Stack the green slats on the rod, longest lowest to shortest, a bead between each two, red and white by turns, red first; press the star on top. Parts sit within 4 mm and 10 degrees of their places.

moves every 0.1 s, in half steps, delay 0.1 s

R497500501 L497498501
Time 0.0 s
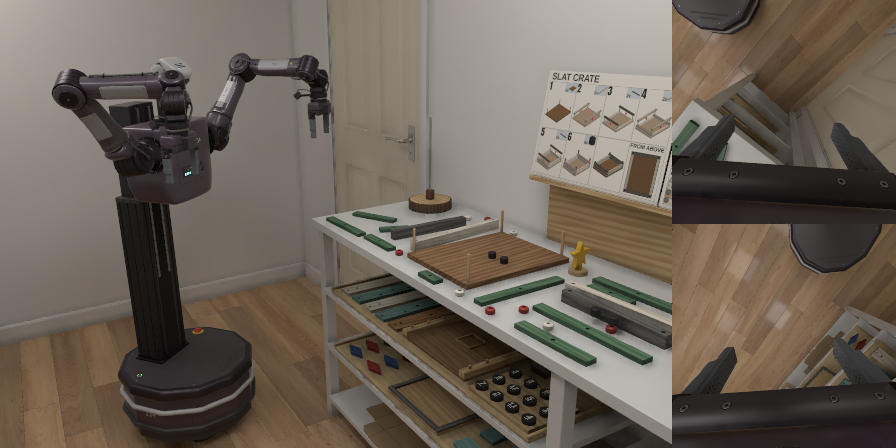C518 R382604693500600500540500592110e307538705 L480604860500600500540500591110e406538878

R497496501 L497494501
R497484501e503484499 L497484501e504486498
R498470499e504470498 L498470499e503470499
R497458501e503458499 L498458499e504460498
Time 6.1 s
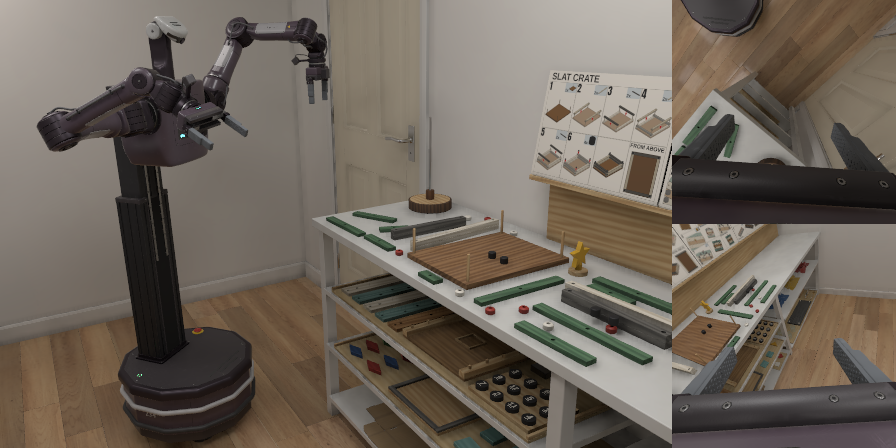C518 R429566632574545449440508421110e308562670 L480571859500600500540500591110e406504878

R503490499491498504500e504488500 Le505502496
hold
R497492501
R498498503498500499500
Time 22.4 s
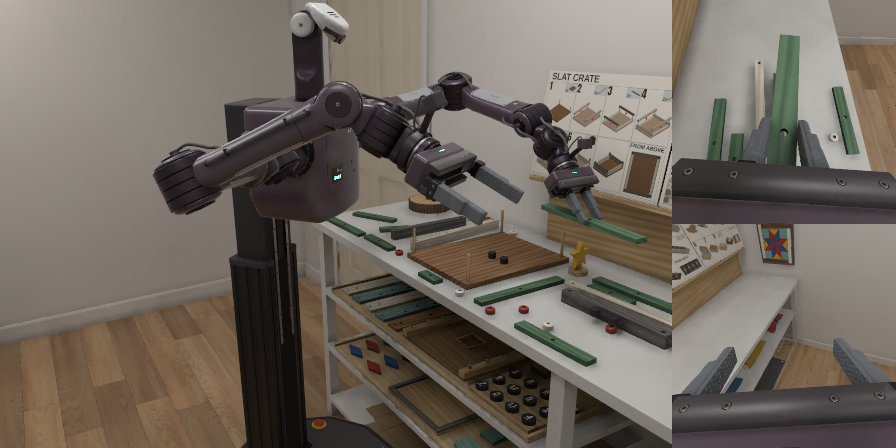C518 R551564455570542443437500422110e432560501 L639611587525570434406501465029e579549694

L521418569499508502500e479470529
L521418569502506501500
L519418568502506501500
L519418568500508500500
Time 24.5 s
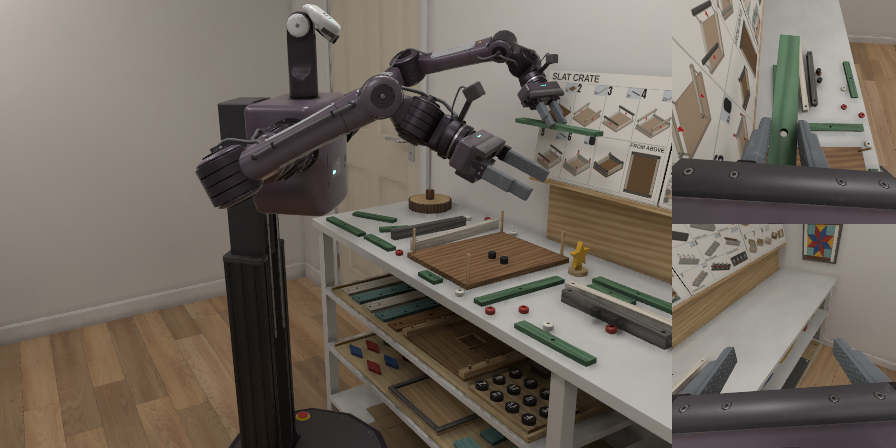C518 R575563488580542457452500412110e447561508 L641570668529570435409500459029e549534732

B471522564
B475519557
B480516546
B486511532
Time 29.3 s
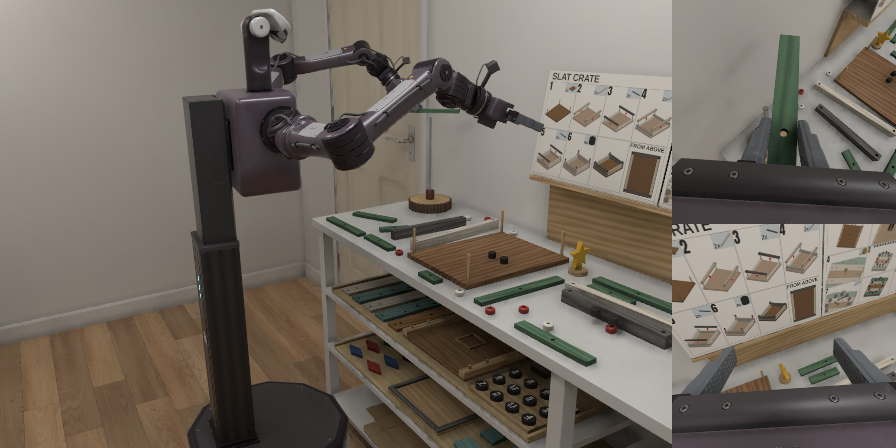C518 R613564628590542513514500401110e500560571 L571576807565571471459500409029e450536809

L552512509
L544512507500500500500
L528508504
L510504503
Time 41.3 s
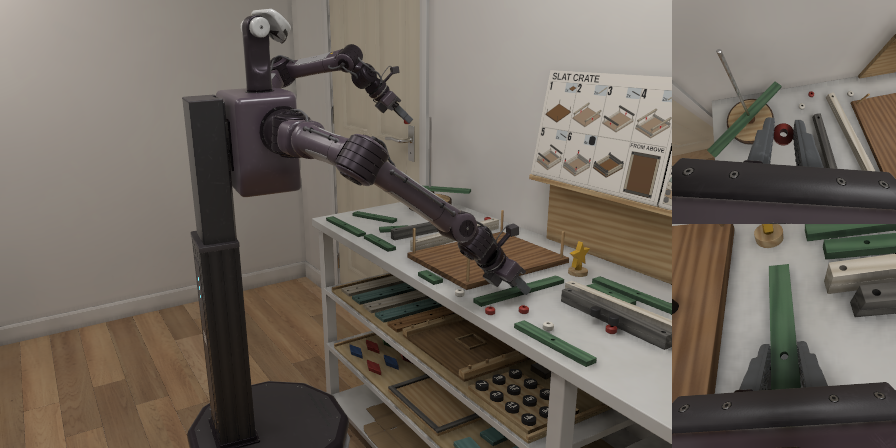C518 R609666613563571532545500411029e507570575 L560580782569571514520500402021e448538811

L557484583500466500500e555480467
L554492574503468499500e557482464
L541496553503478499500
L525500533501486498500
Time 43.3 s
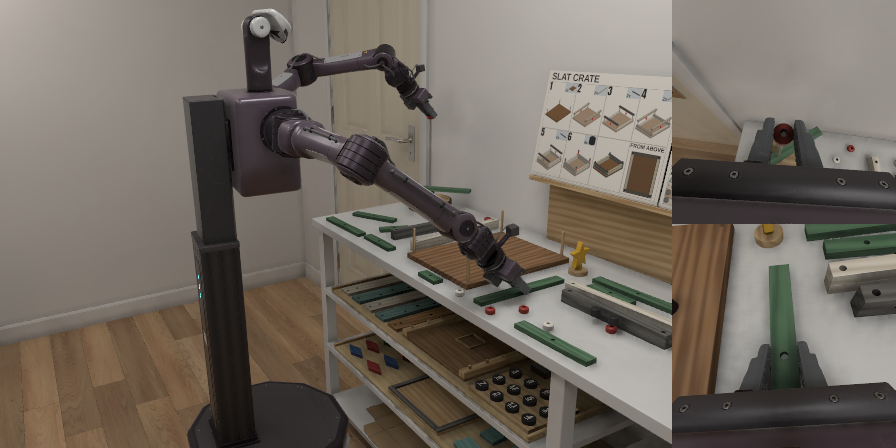C518 R609666613563570532545500411029e507570575 L583584810561571535550500414021e467538801

L496552500
L496574502
L497598501e510534506
L497608501
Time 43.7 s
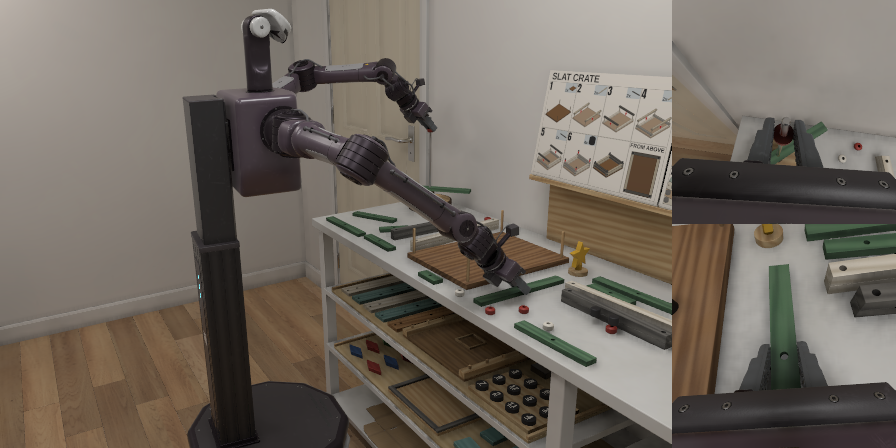C518 R609666613563570532545500411029e507570575 L582597810561571536550500414021e467543803

L497608501
L497610501
L497606501
L497602501
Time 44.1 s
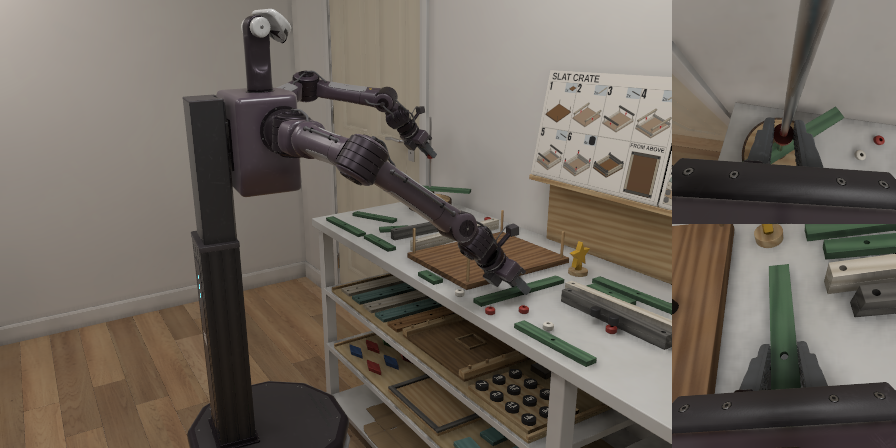C518 R609666613563570532545500411029e507570575 L583621810561571536550500414021e469552805

L497594501
L497568501e518528489
L496542500
L497520501
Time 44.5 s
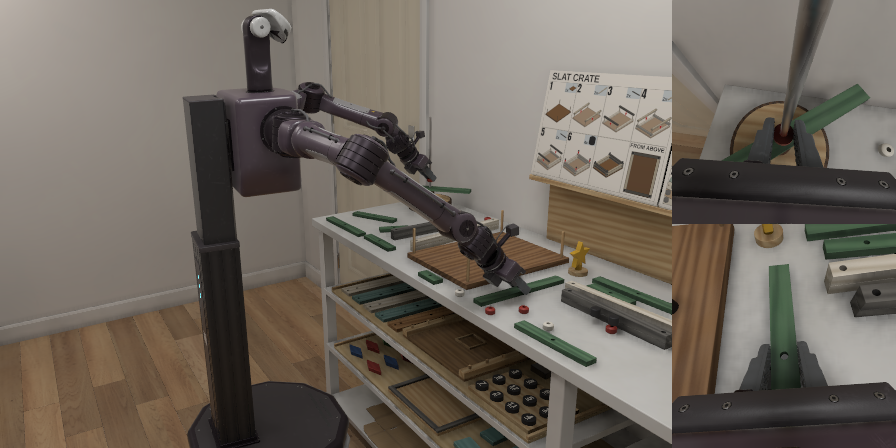C518 R609666613563570532545500411029e507570575 L583641810561571536550500414021e472561804

L497510501500500500523
L497504501
L497502501
hold
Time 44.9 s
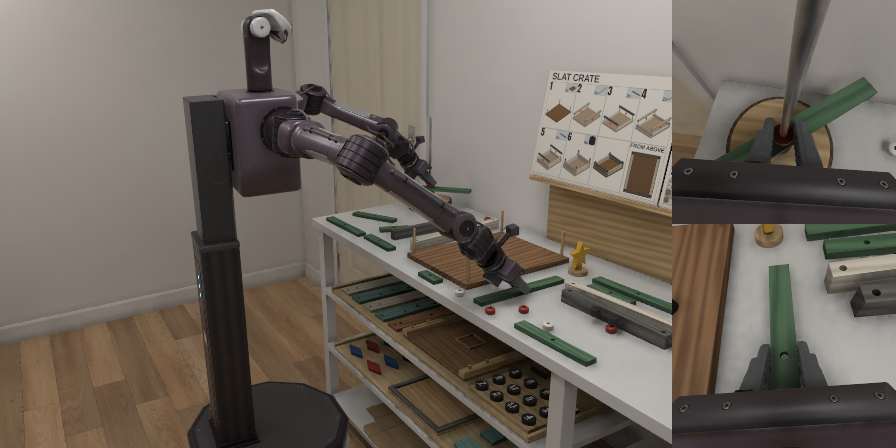C518 R609666613563570532545500411029e507570575 L583645810561571536550500414021e473562803

L496500502
hold
hold
hold
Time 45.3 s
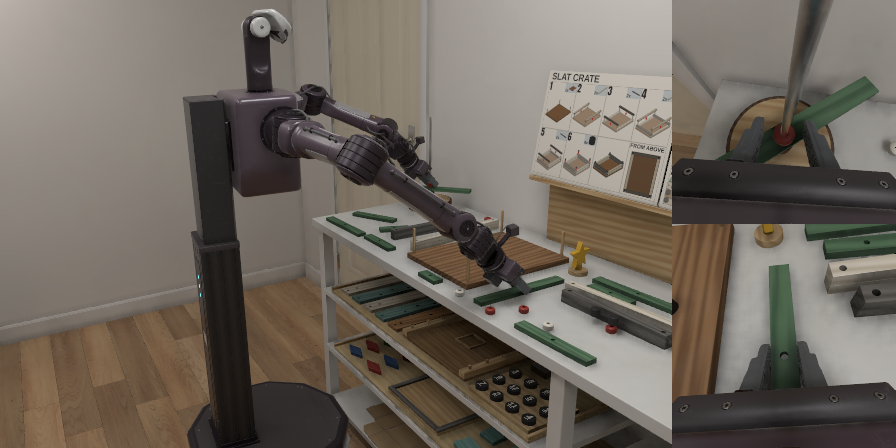C518 R609666613563570532545500411029e507570575 L583645810561571536550500414044e473563803

hold
R497484501 L489490496
R497466501 L476480489
R497438505498500499500 L459462479
R496418511 L444448473
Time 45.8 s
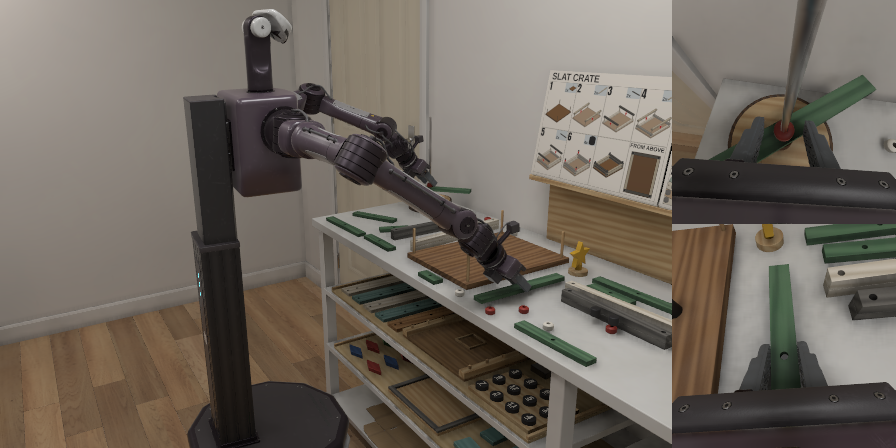C518 R610663613563571532545500411029e505569574 L581643809561571536550500414044e471561805

R494410535500496500500 L437432485501500498500
R490416559500492500500 L437424506503500495500
R490422575500490500500 L447420529504498493500
R489426581500490500500 L454420545505498491500e432476523
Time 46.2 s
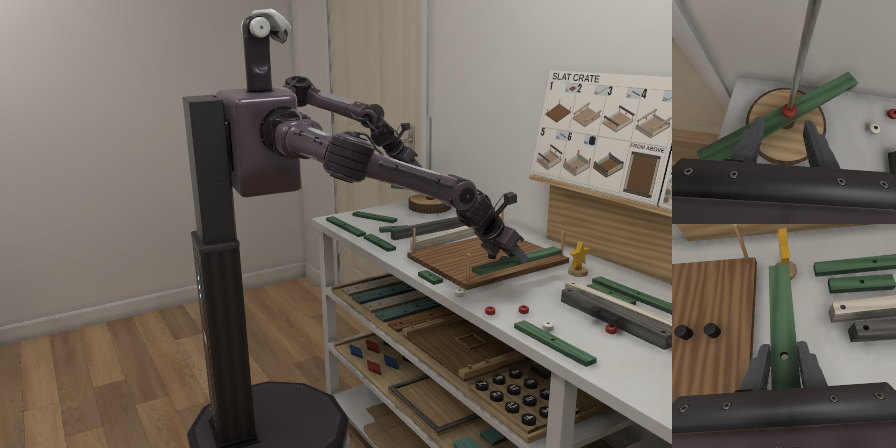C518 R608645620563571533547500412029e499567571 L568629806563569537550500414044e459555811

R489428584500488500500 L456418553506498490500
R488428583500488500500 L455418555506498490500
R486430582500490500500 L456416553506500490500
R488430583500490500500 L456416553506500490500
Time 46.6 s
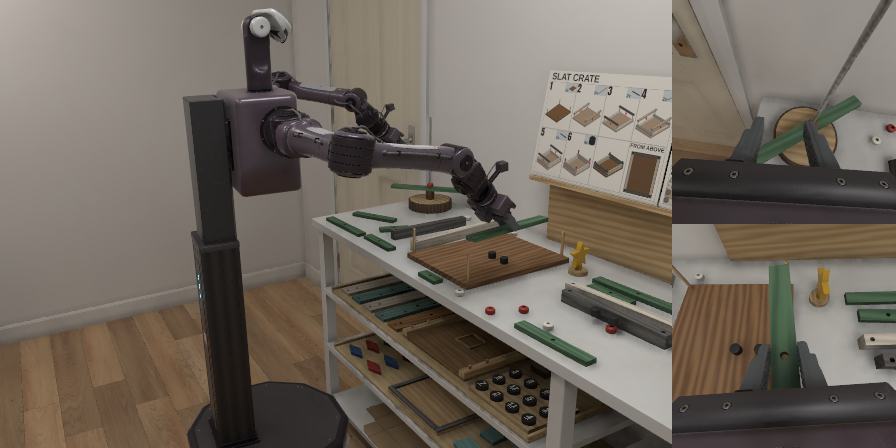C518 R606629638559571538554500416029e502565572 L558612817567562540551500414044e442552816

R489428581500488500500e537476523 L456418553505498491500e464504507
R489428581500488500500 L457418552505498491500e439504502
R490428579500490500500 L456418553507500488500
R486432582500490500500 L454418552507498488500
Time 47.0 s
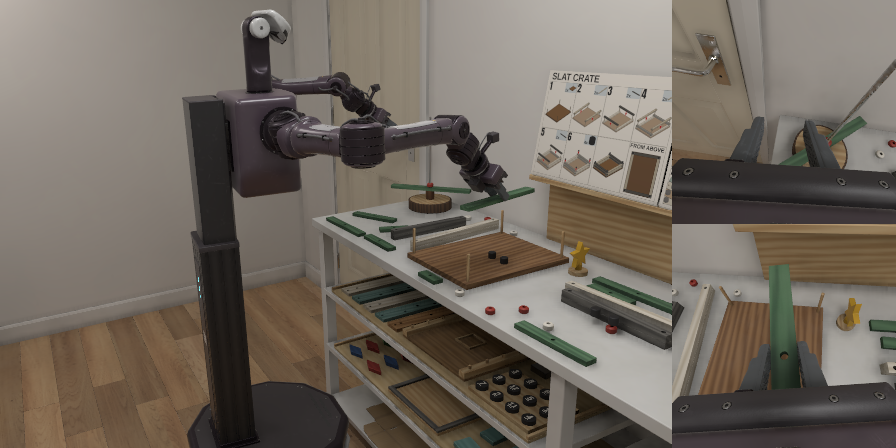C518 R604614656556571543561500421029e508561576 L549593828571556543552500415044e426553818

R486428582500488500500 L454418552506498490500
R487430580500488500500 L457416552506498490500
R489430581500490500500 L461422549507498492500
R489430581500490500500 L465430542507500492500
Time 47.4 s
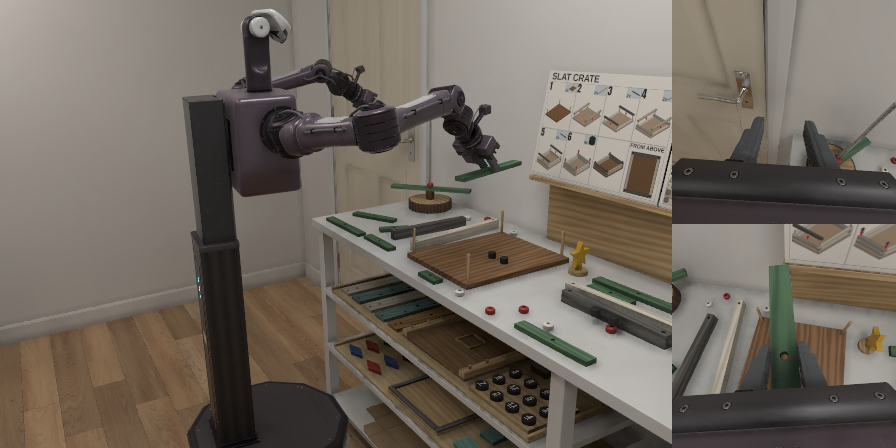C518 R601599674552571547568500426029e517554584 L539575840575547546553500415044e414558817

R488428578501488498500 L474450529504500493500
R488430578501490498500 L481468517
R488434574502490501500 L492482507501498498500
R489440565500490500500
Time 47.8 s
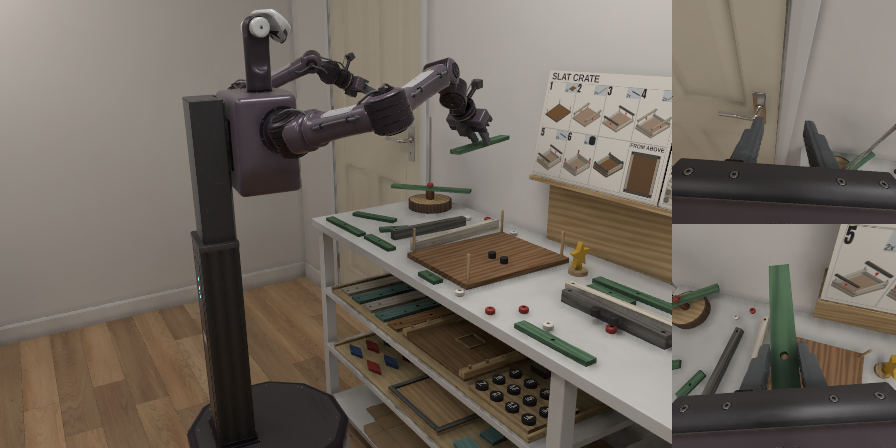C518 R599584692549571551573499432029e524546595 L534564847577543548553500415044e410560817

R492458546500494500500
R494472527500496500500 L498498496
R497486510
hold
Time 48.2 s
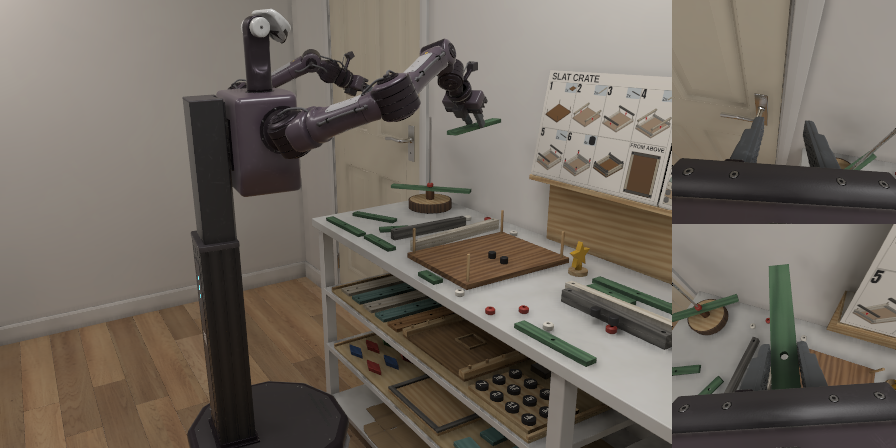C518 R598574704545571554577500436029e528541604 L534564848577542548554500416044e410560817

hold
hold
hold
hold
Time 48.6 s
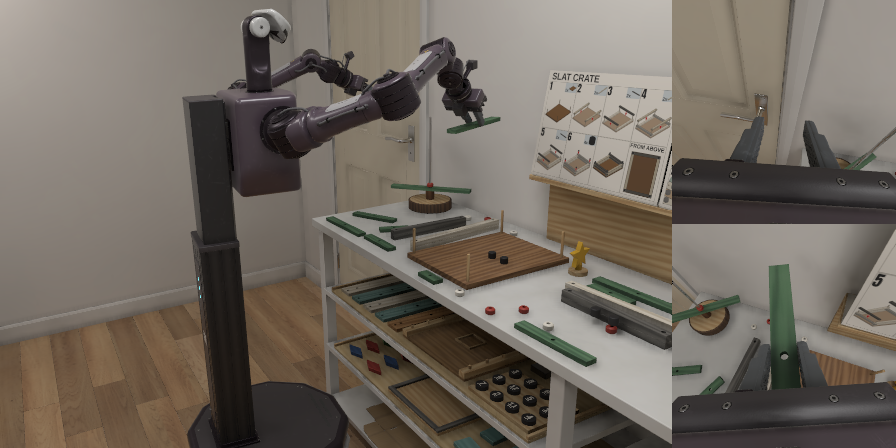C518 R598574704545571554577500436029e528541604 L534564847577542548554500416044e410560817

R498498495 L498498496
L498498495
R498498495
hold
hold
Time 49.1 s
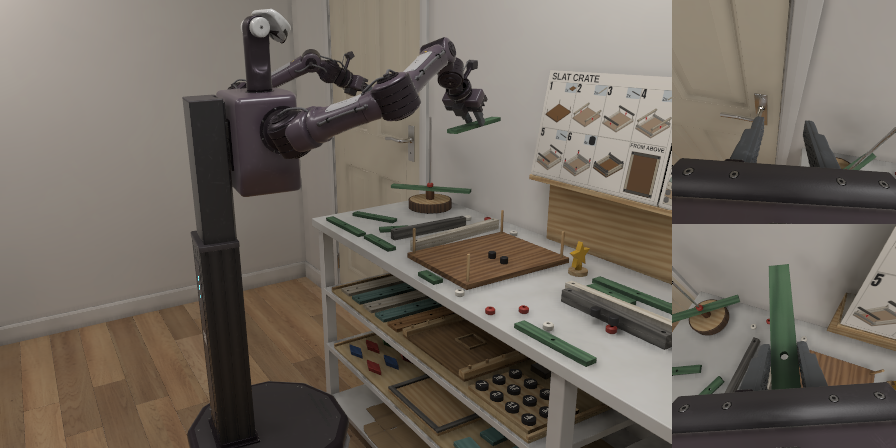C518 R598574704545571554577500436029e528541604 L534564847577542548554500416044e410560817

hold
B501502504
B503508515
B505516531
B507523546
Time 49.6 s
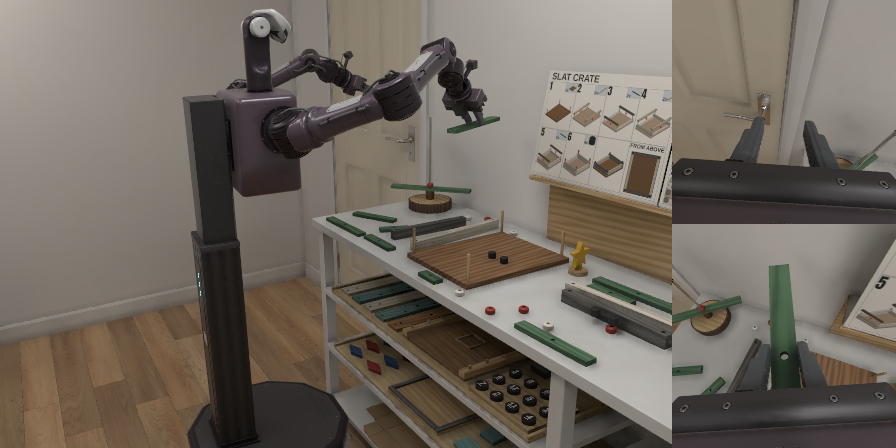C518 R598574707544571555578500438029e530541607 L531563849576542550555500417044e407560818

R493498512 B509529557
B510534565
B511536569
B510534567
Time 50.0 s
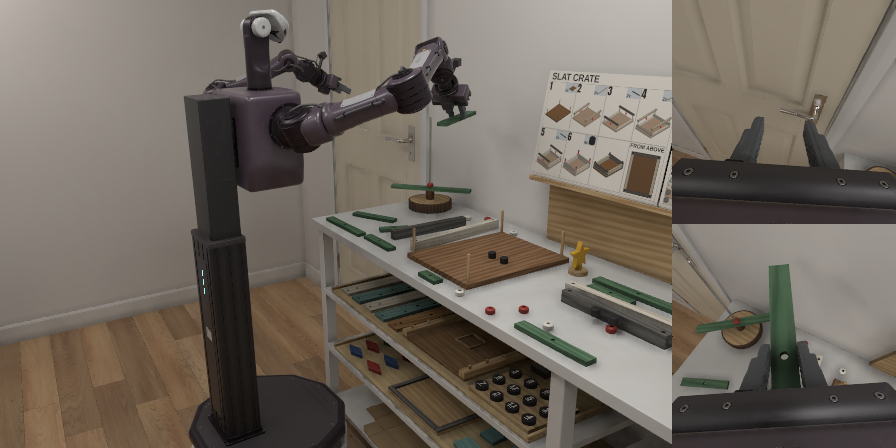C518 R590574748534571561587500451029e540541638 L501564878566543562568500427044e384560825

B509531561
B508527553
B507520540
B504513525
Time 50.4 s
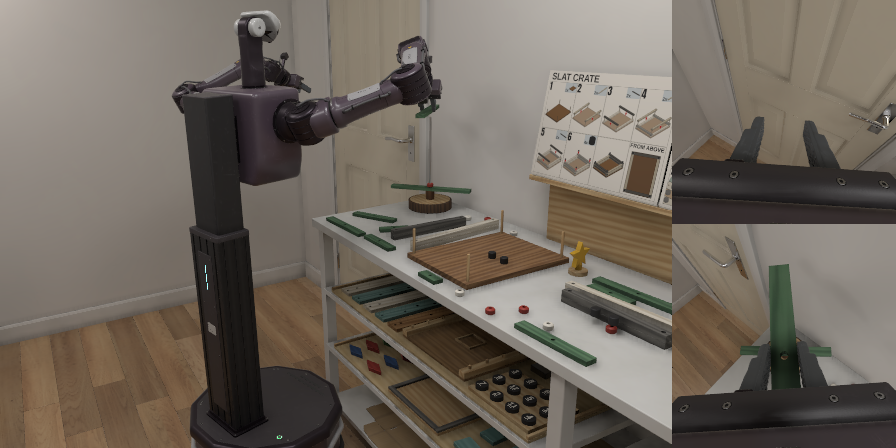C518 R573574792523571567595499469029e546541673 L461564902554542573581500441044e357560828

R504500493502500501500 B501505510
hold
hold
hold
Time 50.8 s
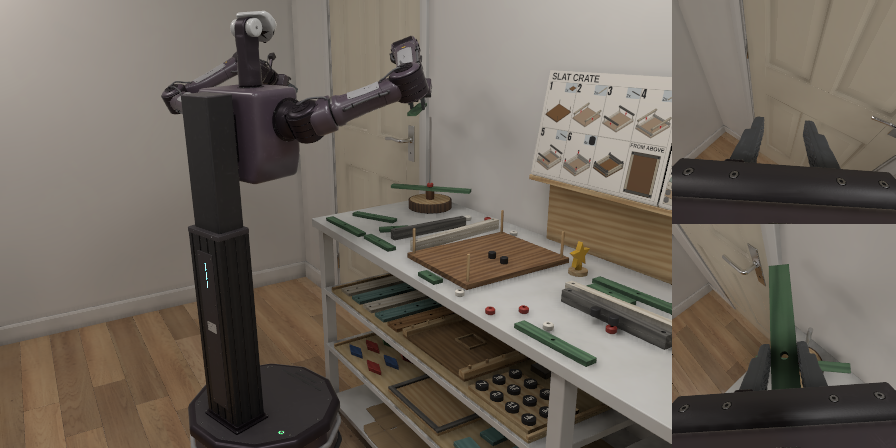C518 R569574802519571568596500473029e546541681 L451564906550542575583500445044e351559828

hold
R495500504
hold
hold
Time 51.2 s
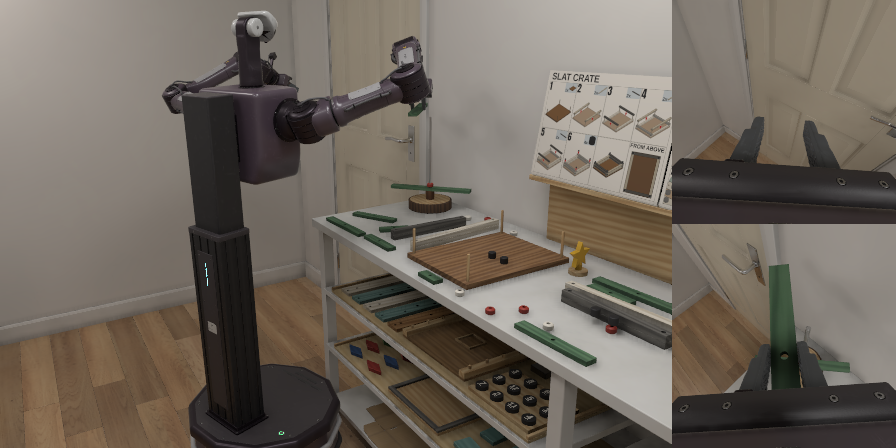C518 R569574802519571568596500473029e546541682 L452564906550542575583500445044e351560828

hold
R505504498
R510510506 L499498497
R512512507
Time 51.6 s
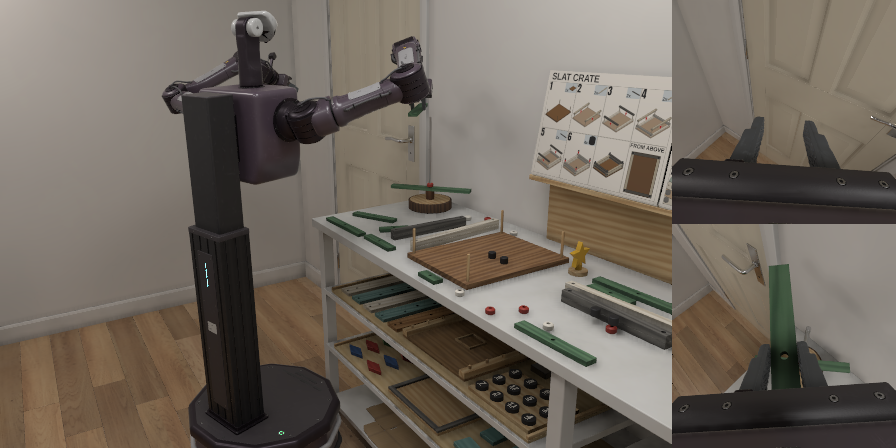C518 R569574802519571568596500473029e546541682 L452564906550542575583500445044e351560828

R510510506
R506506501
hold
R500498496
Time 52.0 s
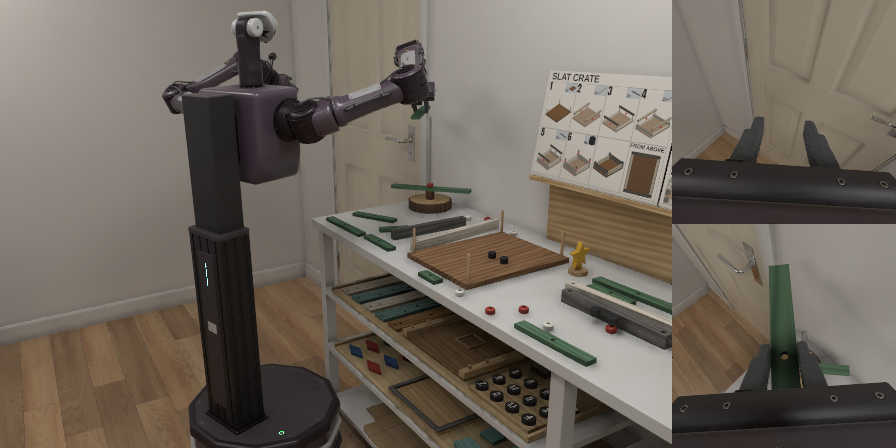C518 R571577804519571568596500473029e546542684 L452564907550542575583500445044e351560828

R499498497
hold
R507500504
R517502510
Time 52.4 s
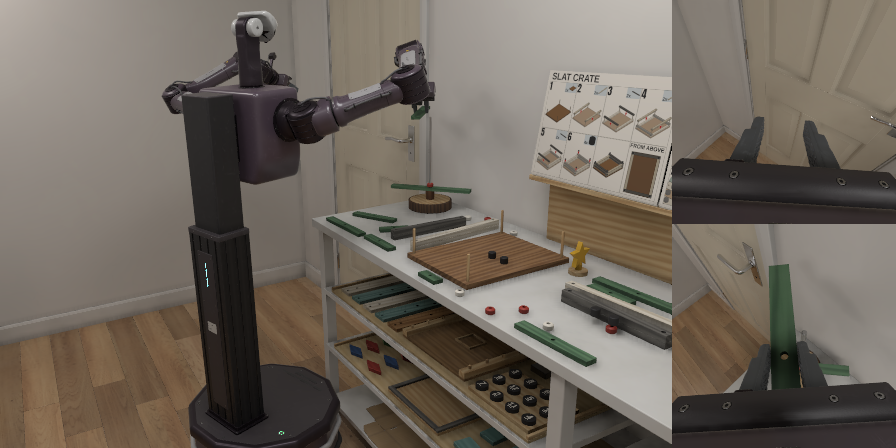C518 R572577804519571568596500473029e546542684 L452564906550542575583500445044e351560828

R530506519
R540508527
R535506524
R522504515
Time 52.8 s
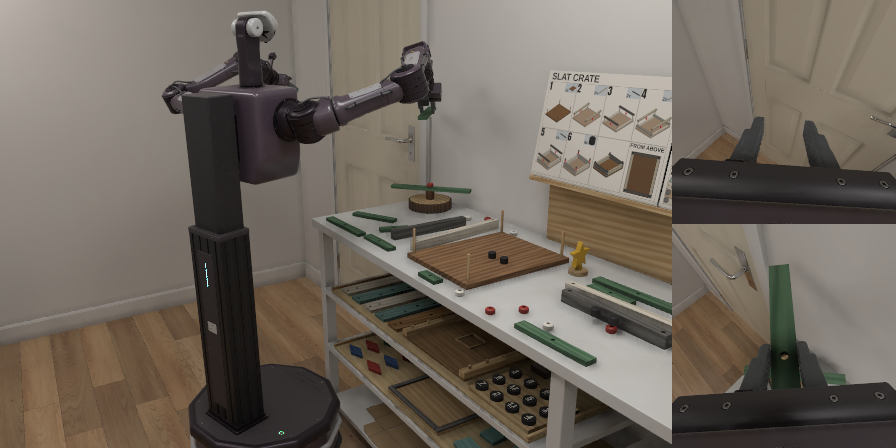C518 R579578809519571568596500473029e547542689 L452564906550542576583500445044e351560828

R509504505
R501508498
R500512496
R500516496
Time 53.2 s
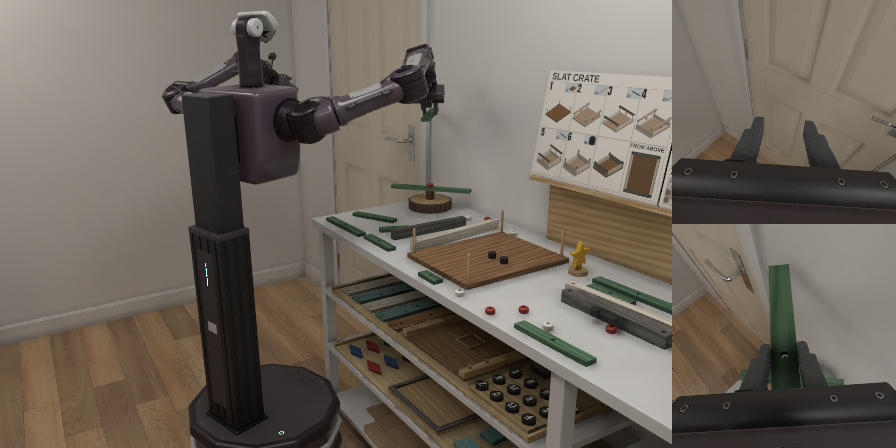C518 R581580811519571568596500473029e547543692 L452564906550542575583500445044e351560828

R500528496
R499538497
R499542497
R500548496
